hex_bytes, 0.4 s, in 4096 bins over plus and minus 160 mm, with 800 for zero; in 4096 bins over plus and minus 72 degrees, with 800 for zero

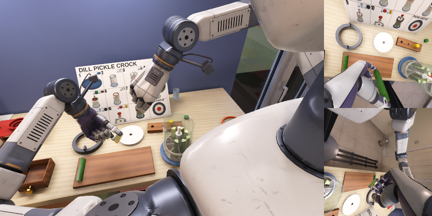R -54 327 415, -29 88 38, -48 21 -85, 9, tips 16 30 125, 16 63 126, 6 44 74, -10 40 66, -22 39 59. L -165 453 405, 79 50 -35, 34 -84 -43, 67, tips 15 9 124, 15 -100 125, 6 -45 63, -10 -42 56, -22 -42 51. Base. Camera 621, -1 63 78, 100 2 0

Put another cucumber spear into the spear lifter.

78D8A67C87F98057E8E7E800800800800800800800800800800800800800800800A03ABA8D85BB97368C778800800800800800800800800800800800800800800800800800800
